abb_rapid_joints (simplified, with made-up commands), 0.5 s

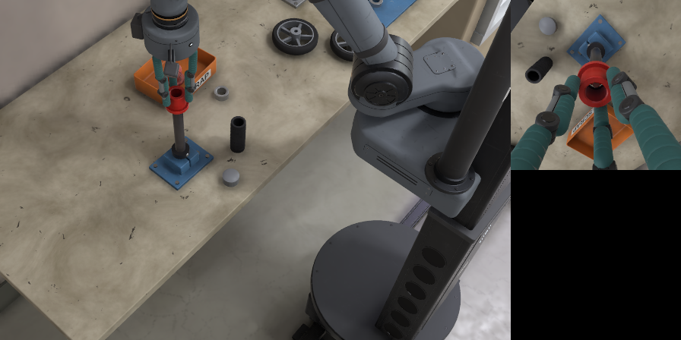R joints -63 31 27 92 -20 72 15, 456 344 1025, 0 0 -100, 5 100 0, 36. Torso joints 785. Base. Camera -220 959 2064, 35 -46 -82, -76 -65 4
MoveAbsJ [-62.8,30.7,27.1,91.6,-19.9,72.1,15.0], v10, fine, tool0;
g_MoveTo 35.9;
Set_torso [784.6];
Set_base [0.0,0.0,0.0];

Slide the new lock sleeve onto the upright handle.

MoveAbsJ [-68.1,37.8,35.9,97.1,-14.3,54.8,18.5], v200, fine, tool0;
g_MoveTo 24.3;
